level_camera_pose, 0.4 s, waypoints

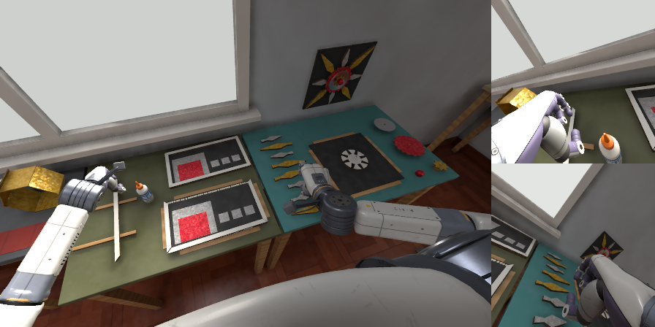R 183 554 369, -2 91 42, -5 -42 91, 15, tips 17 26 106, 17 68 108, 7 43 74, -10 41 66, -21 39 59. L -449 600 391, 8 94 32, 71 17 -69, 15, tips 17 -26 106, 17 -68 107, 7 -43 74, -9 -40 66, -21 -39 59. Base. Camera 726, 0 78 62, 100 0 0
R546639342498591542495458591015t500500500i500500500m500500500r500500500l500500500 L388650348508594532571517431015t500500500i500500500m500500500r500500500l500500500 B500500500

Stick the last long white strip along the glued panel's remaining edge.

Ri500501500 L382658344502592539595511471015i500501500
